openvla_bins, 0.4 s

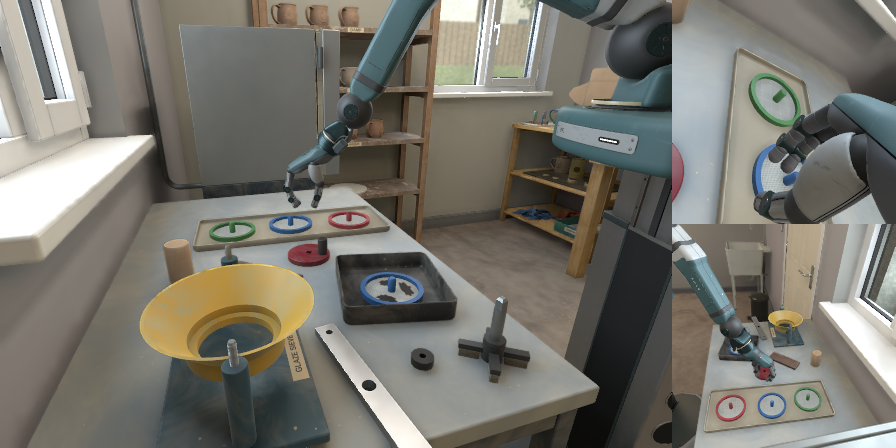R -72 -52 864, 1 93 36, -96 -9 25, 29, tips 15 25 124, 24 68 125, 7 69 125. Camera 1198, -1 -93 -36

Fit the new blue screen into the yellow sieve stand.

98 116 171 128 139 133 78 128 128 128 128 128 128 128 128 128
